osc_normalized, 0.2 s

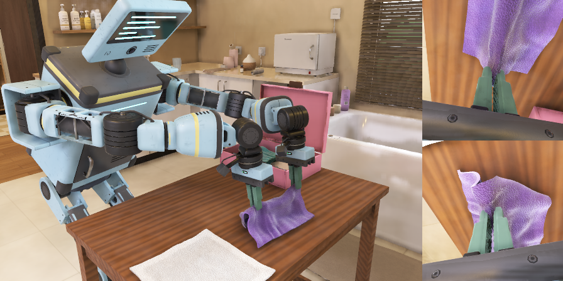R 657 20 812, 11 7 -99, -97 21 -10, 5. L 694 199 812, 11 0 -99, -97 21 -10, 4. Base. Camera 1095 -743 1287, -58 75 -31, 80 60 -3

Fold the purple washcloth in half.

[-0.009, -0.004, 0.123, -0.016, -0.087, -0.001, 0.88, -0.008, -0.009, 0.124, -0.014, -0.086, -0.001, 1.00, 0.000, 0.000, 0.000]
